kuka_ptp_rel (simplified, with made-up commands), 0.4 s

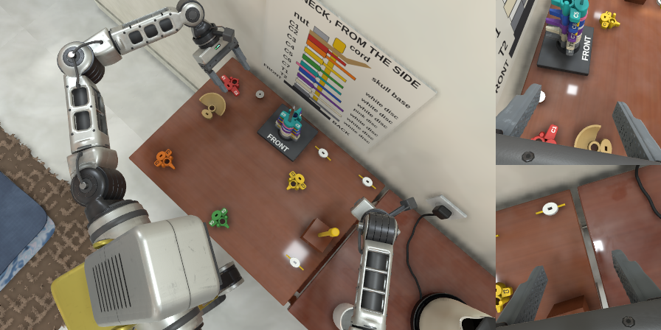R joints 105 32 -106 80 -88 67 35, 590 -158 158, 34 8 -94, 24 -97 0, 74. L joints 103 74 -102 81 133 -76 108, 476 355 188, 19 -65 -74, -96 -28 -1, 82. Torso joints 361. Base. Camera 263 -67 1117, 12 19 -97, 86 -52 0

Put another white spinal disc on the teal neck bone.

R: PTP_REL {A1 -3.95, A2 -14.43, A3 -0.21, A4 -8.90, A5 -4.51, A6 -2.82, A7 11.35}
L: PTP_REL {A1 -0.60, A2 5.35, A3 1.41, A4 -2.23, A5 0.00, A6 -5.54, A7 -5.34}
